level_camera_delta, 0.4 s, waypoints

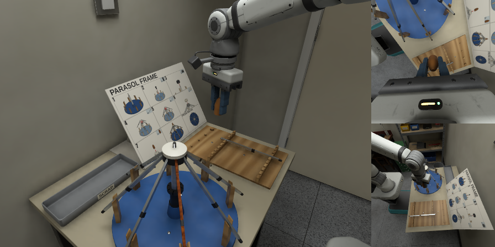R 99 295 598, 0 100 0, -56 0 83, 25. Base. Camera 537, 0 50 86, 100 -1 0

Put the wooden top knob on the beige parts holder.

R538588553501550500487 B500500500
